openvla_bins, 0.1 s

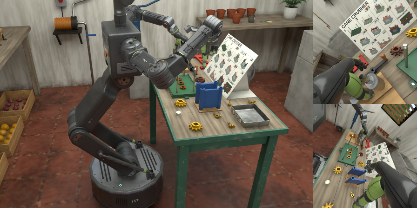R 228 -203 1336, -2 87 50, 18 -49 85, 96, tips 15 -12 123, 24 105 124, 6 106 125, -10 41 66, -22 39 60. L 181 -362 1949, -1 87 50, -100 1 -3, 69, tips 15 -4 125, 23 -88 125, 7 -89 125, -10 -41 66, -22 -39 59. Base. Camera 1615, 0 -86 -50

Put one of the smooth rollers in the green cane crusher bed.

128 128 128 128 128 128 255 128 128 128 128 128 128 128 128 128 128 128 128 128 128 128 128 134 131 128 128 128 182 128 128 128 128 128 128 128 128 128 128 128 128 128 128 128 128 128 128
